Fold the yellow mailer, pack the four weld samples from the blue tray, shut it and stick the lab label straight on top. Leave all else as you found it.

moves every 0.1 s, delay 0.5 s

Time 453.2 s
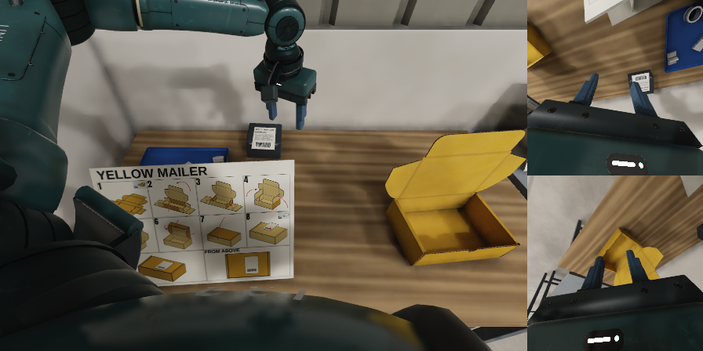C548 R593578287503596529417486554040e629530206 L512588371511598516416501555057e436521339 E532548

L465523522501501499500e484509494
L464524518501501500500
L463526513501502500500
L461528510
L462527510501501499500
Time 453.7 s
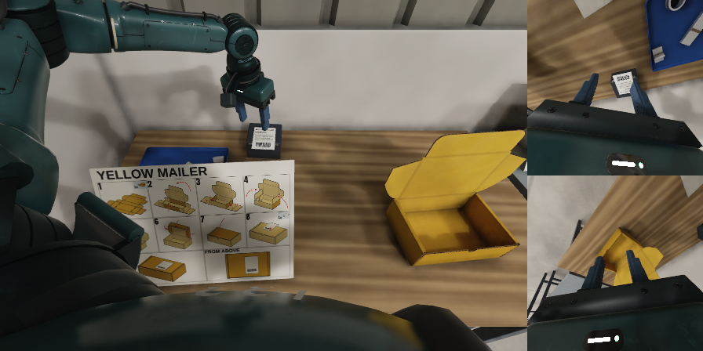C548 R593578287503596529417486554040e629530206 L494600385511598516418500557057e426528336 E532548

L462527510501501499500
L462527509
L461527508500501500500
L460526507e493507496
L460525505
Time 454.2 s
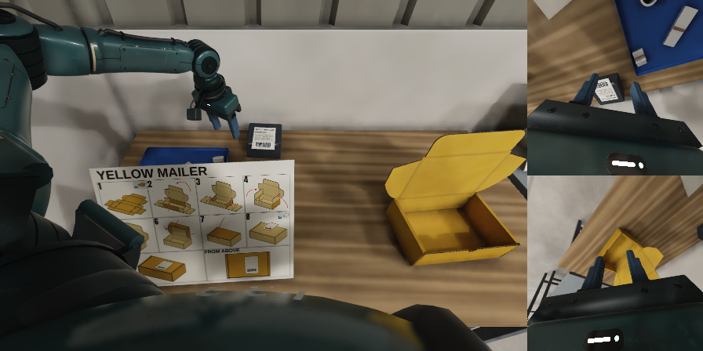C548 R593578287503596529417486554040e629530206 L472615394513598517419500559057e416536332 E532548

L460525504
L458525503
L461523504501500499500
L475515503
hold
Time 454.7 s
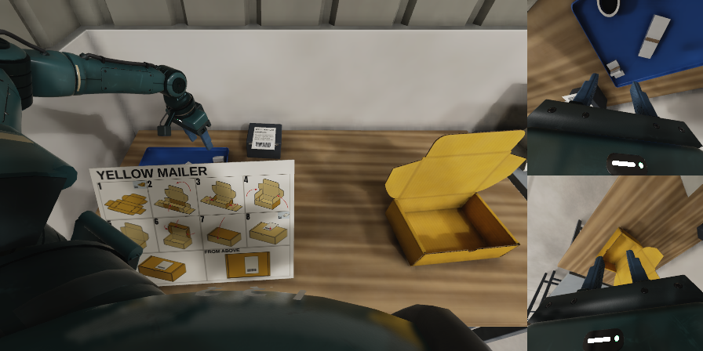C548 R593578287503596529417486554040e629530206 L450629398513598517420500561057e411541329 E532548

hold
hold
hold
hold
hold
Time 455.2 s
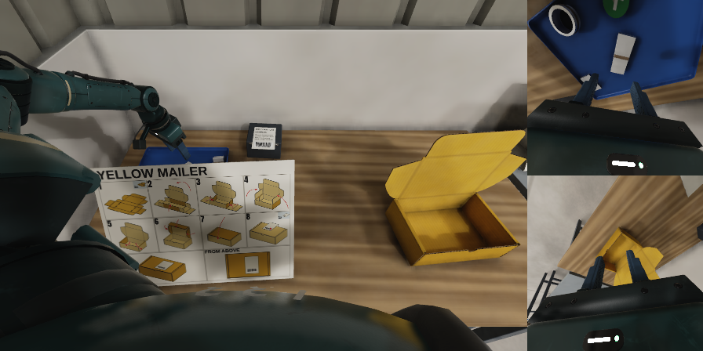C548 R593578287503596529417486554040e629530206 L435638399514597518421500561057e409545327 E532548

L497513499
L493526498500499500500
L492533498
L494531499500499500500
L496529499
L498526499
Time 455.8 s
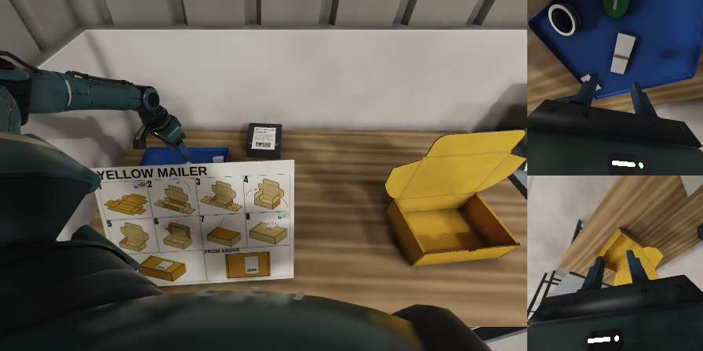C548 R593578287503596529417486554040e628530206 L435639399514597518420500561057e409545327 E532548

L500520500
L500514500
L500507500
hold
hold
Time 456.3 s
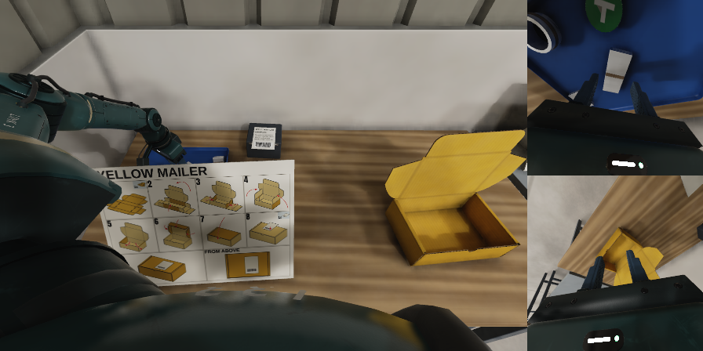C548 R593578287503596529417486554040e629530206 L432656398514597518420500560057e415555330 E532548

L500501500500500500460
L500500500500500500460
L500500500500500500460
L501500500499500500460
L500500500499500500460
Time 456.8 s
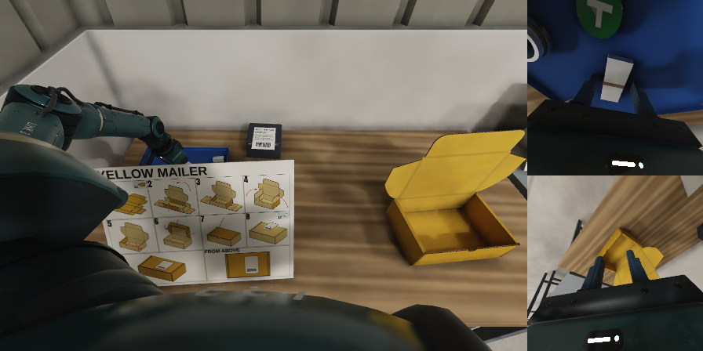C548 R593578287503596529417486554040e628530206 L432660398514597518420500560057e417558330 E532548

hold
hold
L500500500500500500500
L500497500e500495501
L500486500e494486500
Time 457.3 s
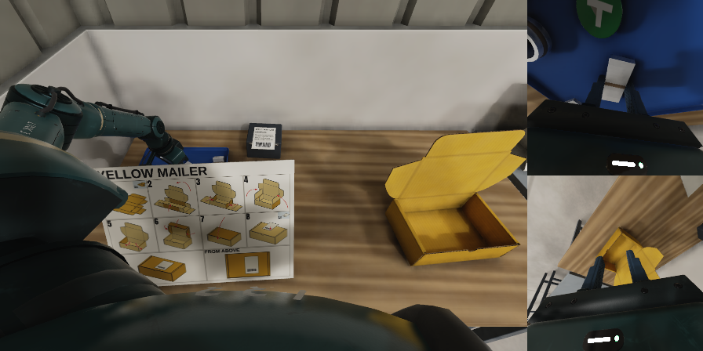C548 R593578287503596529417486554040e628530206 L432660398513598518420500560034e417558330 E532548

L501472500e486478497
L505462499500499500500e483473495
L511457499500497500500
L516455499500496500500
L517457498500496500500
L511472499
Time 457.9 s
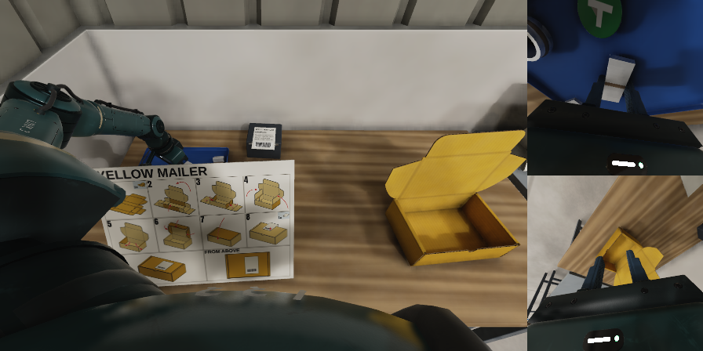C548 R593578287503596529417486554040e629529205 L432658398513598518420500560034e416556330 E532548

hold
L500499500
hold
hold
B501498499
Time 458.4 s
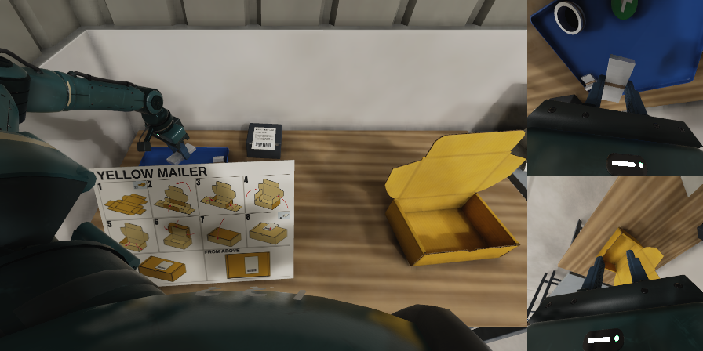C548 R593578287503596529417486554040e629530206 L438635398512597519417500555034e407542326 E532548

B503496498
B505495498
L501499500 B505495498
B503496498
hold
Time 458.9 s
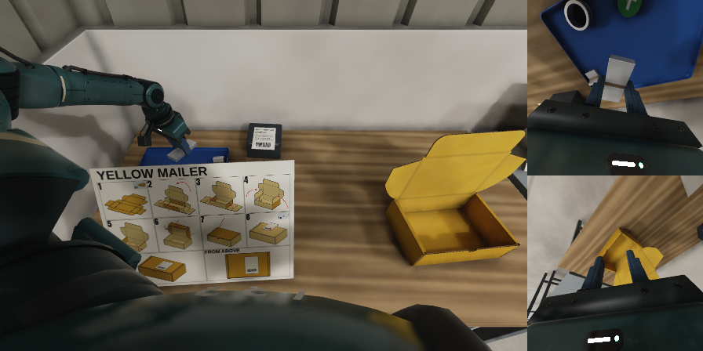C548 R593578287503596529417486554040e629530206 L439634398512597519417500555034e407542326 E532548

hold
hold
hold
hold
hold
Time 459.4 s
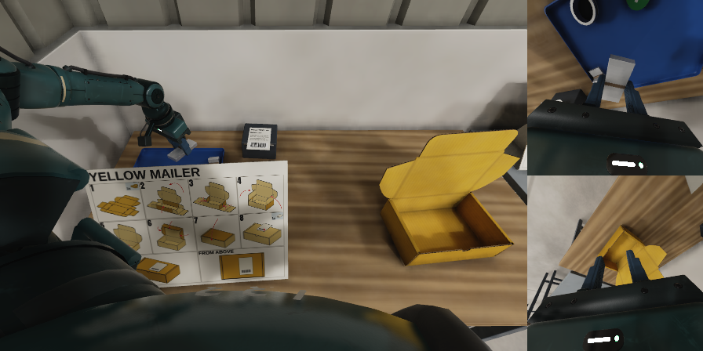C548 R593578287503596529417486554040e628530205 L439634397512597519417500555034e407542326 E532548

hold
hold
hold
hold
hold
hold
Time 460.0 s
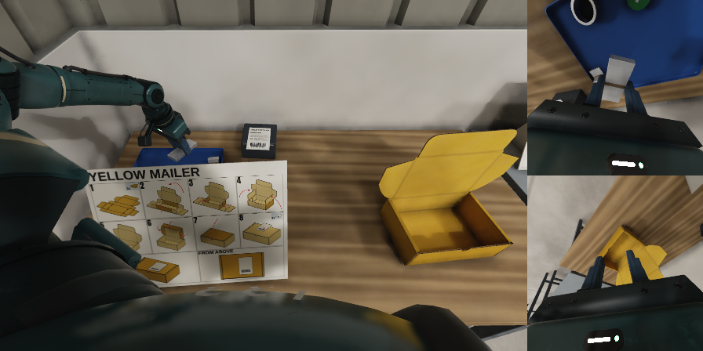C548 R593578287503596529417486554040e629530206 L439634398512597519417500555034e407542326 E532548

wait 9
B501498500
B504493500
B507487500
B511481500
B514475500
B516471500
B517467500
B519465500
B520464500
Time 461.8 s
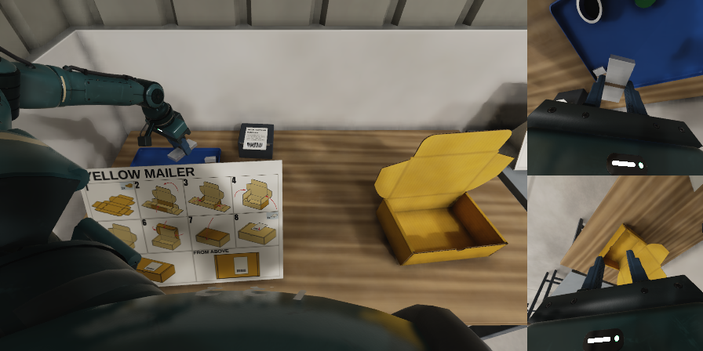C548 R593578287503596529417487554040e628530206 L439634398512597519417500555034e406542326 E532548

B519464500
B519465500
B517468500
B516472500
B513476500
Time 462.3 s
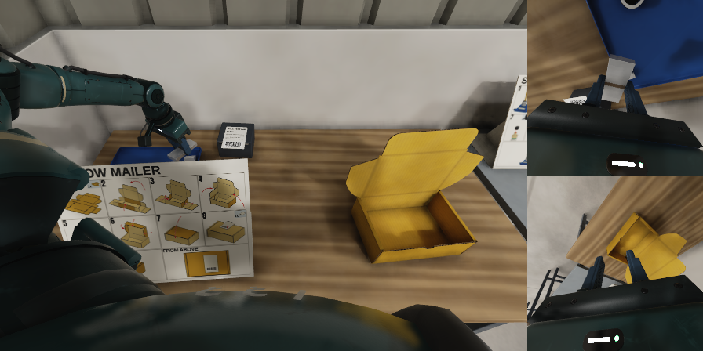C548 R593578287503596529417486554040e628530206 L439634398512597519417500555034e407542326 E532548

B510481500
B507487500
B504494500
hold
hold
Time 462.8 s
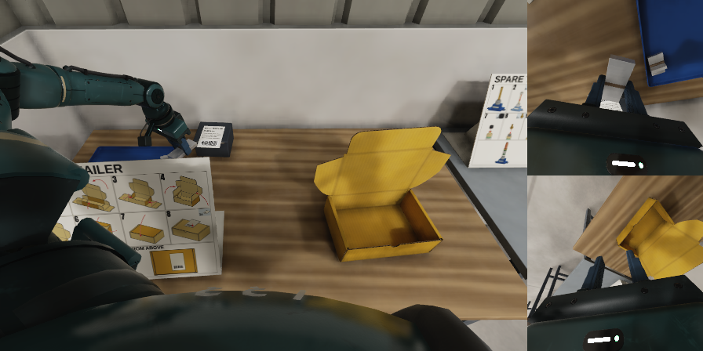C548 R593578287503596529417486554040e628530206 L439634398512597519417500555034e407542326 E532548

hold
hold
hold
hold
L503499499
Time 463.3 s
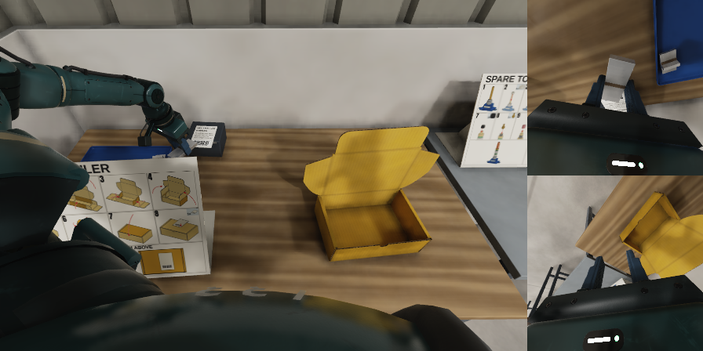C548 R593578287503596529417486554040e629530205 L439634397512597519417500555034e407542326 E532548

L520499497500498500500
L539498495500496500500
L550498494500495500500
L550499494500494500500
Re500501500 L549499492500494500500e523496514
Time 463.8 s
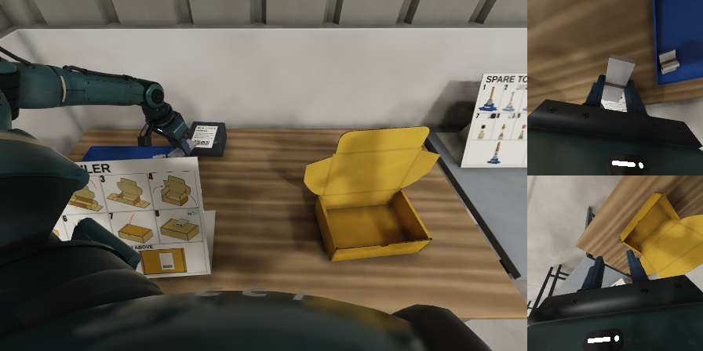C548 R593578287503596529417486554040e629530206 L439634397512597519416500555034e407542326 E532548

L548498488500495500500e522496513
L544498481500495500500e520495511
L542499475500495500500e516497508
L541499473500495500500e514501506
L540499471500495500500e514504506
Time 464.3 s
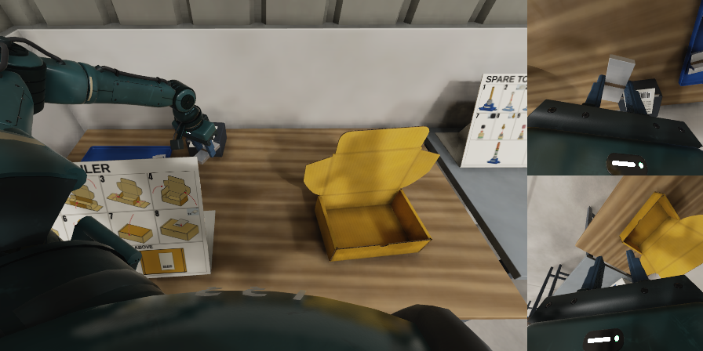C548 R593578287503596529417486554040e629530206 L463634394511597520412500547034e417542332 E532548

L534498466500495500500
L527498459500495500500
L523498456500495499500
L522499456500495499500
L523499456500495500500
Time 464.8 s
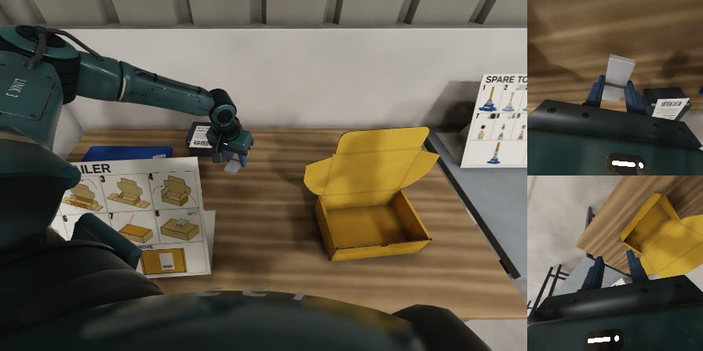C548 R593578287503596529417486554040e629530206 L484634383509597521408500540034e424541336 E532548

L524499456500495500500e520502506
L525499457500495500500e525501507
L526499459499495500500
L532500466499495500500
L540499474500495500500
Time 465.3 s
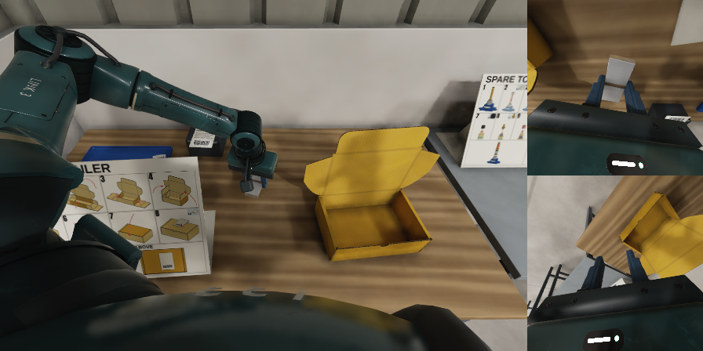C548 R593578287503596529417486554040e629530206 L498634362507597522405500531034e429542338 E532548

L544499480500495500500
L546499485500496500500e550506500
L547499493500496500500e549506497
L549499503500495500500e547506494
L549499507500495500500e545507491
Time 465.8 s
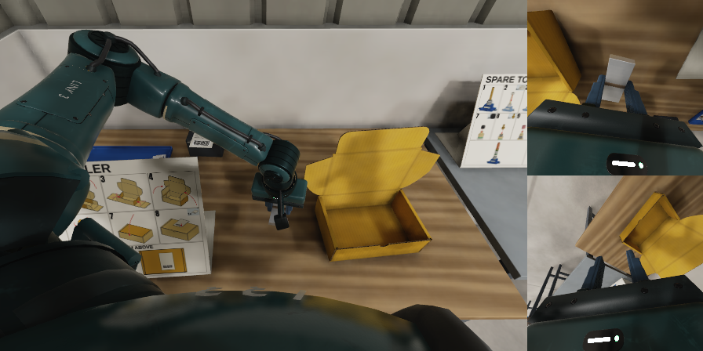C548 R593578287503596529417486554040e629530206 L513634341505597522403500522034e442544341 E532548

L549499508500495499500e543506489
L549499508500496499500
L549500508501496499500
L546506507501496500500
L541517507501497500500
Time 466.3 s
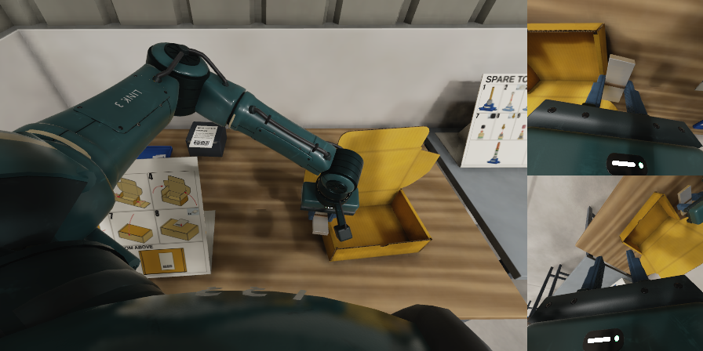C548 R593578287503596529417486554040e629530206 L541634337502598522401499512034e472549340 E532548

L528531505500498499500
L514541503
L504543502e515527479
L500538501e512523480
L499529501e509518484
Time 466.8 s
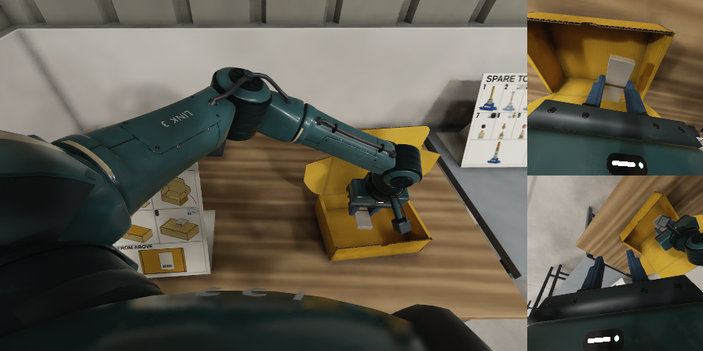C548 R593578287503596529417486554040e628530206 L566637341500598522400499505034e495555329 E532548

L499520501e506514489
L500509501e504506495
hold
hold
hold
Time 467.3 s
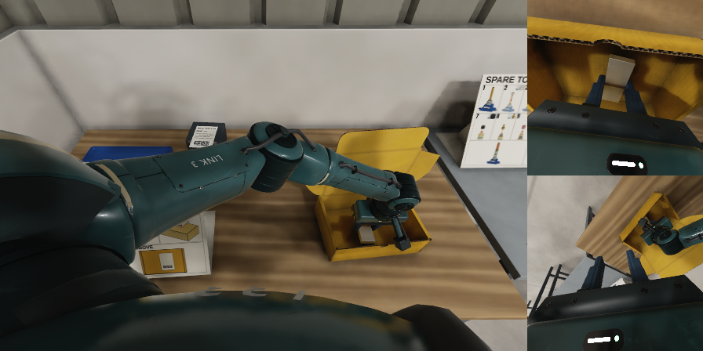C548 R593578287503596529417486554040e628530206 L569658341501598522400500504034e503569317 E532548

L499501501
L499502501
hold
L499502500
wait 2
L500499500500500500500
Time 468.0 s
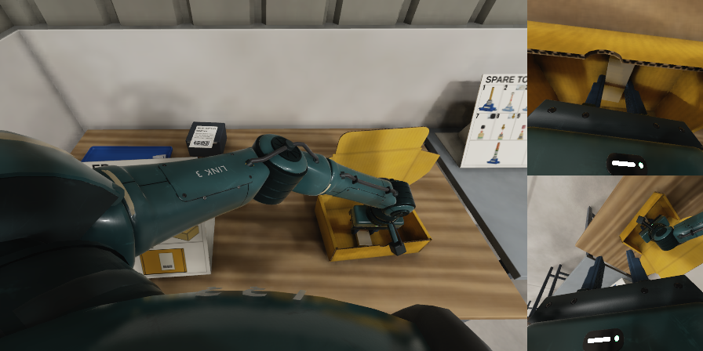C548 R593578287503596529417486554040e629530206 L570660341502597522400501504034e503570316 E532548

hold
hold
hold
L500500500500500500517
hold
hold
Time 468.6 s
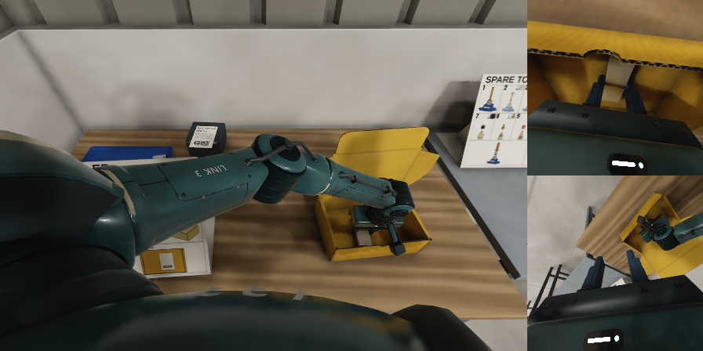C548 R593578287503596529417486554040e629530206 L569660341502597522400501504034e503570316 E532548

hold
hold
hold
L500492500500500501500
L499473500
L497456500
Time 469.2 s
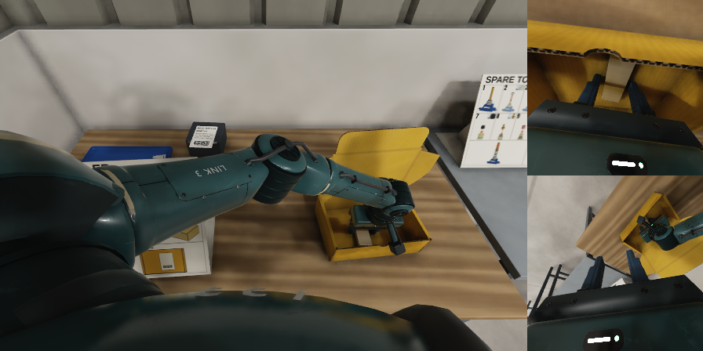C548 R593578287503596529417486554040e629530206 L570660341502597522400501504051e503570316 E532548

L491451498e481466529
L481455495
L467467493500500501500
L456479492
L449490492
L445496493e454488519
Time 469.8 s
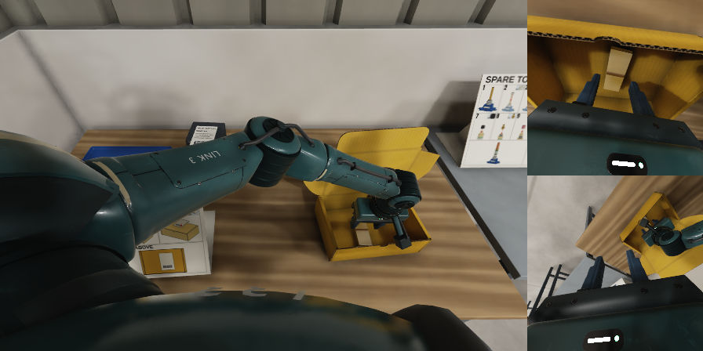C548 R593578287503596529417486554040e628530206 L569650341501597522400500504051e500564322 E532548

L444499494e454490515
L445499496500500500500e452490512
L446499499e452492508
L447500506e450492505
L449500515500499501500e452494501
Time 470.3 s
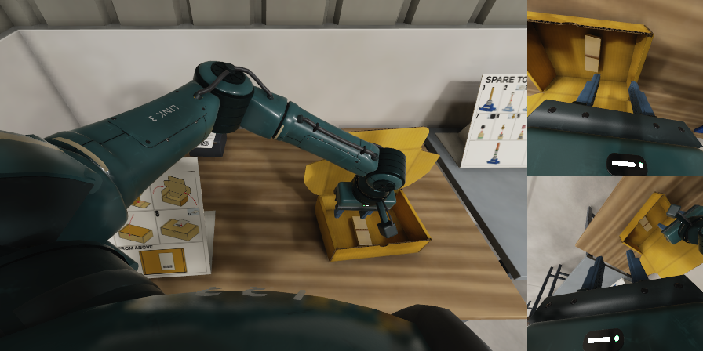C548 R593578287503596529417486554040e629530206 L549635338501597523400500504051e477550338 E532548

L454501524501498501500e456494498
L462500535502498500500e460493496
L469501542502499500500e470493496
L474500547502499500500
L476500549502499500500
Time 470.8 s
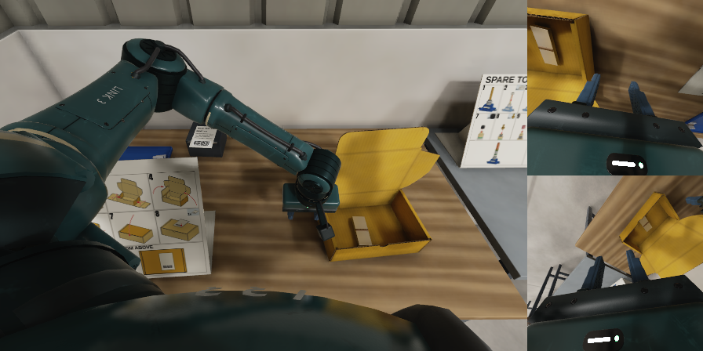C548 R593578287503596529417486554040e629530206 L520634339502597523400501505051e451546342 E532548

L477500551503498500500
L478501550503498500500
L479500550503498500500e496497499
L477500549503498500500
L474499546504498500500
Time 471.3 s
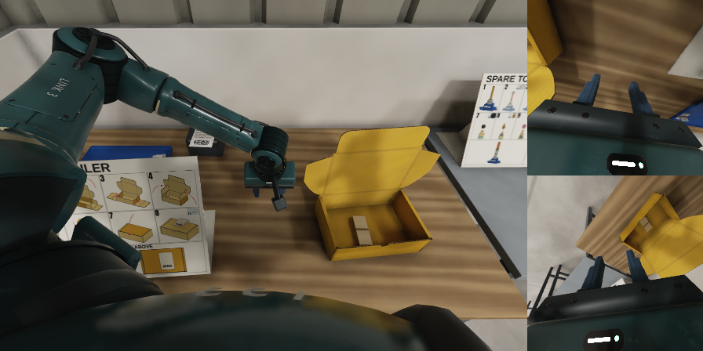C548 R593578287503596529417486554040e629530206 L503633357501597526400500502051e437543340 E532548

L467500542504497500500
L462499538504498500500
L457500534504498500500e486499495
L456499531504498500500
L454499527504498500500
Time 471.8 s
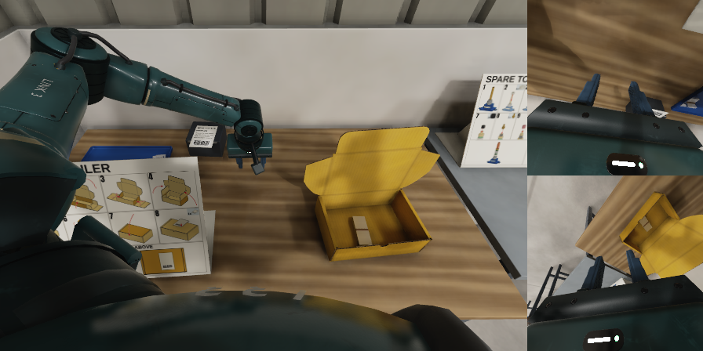C548 R593578287503596529417486554040e628530206 L490634386500595531400500499051e431543339 E532548

L450502517504499501500
L447503510503499500500
L446503507503499500500
L447504507503499500500
L447506506503499500500
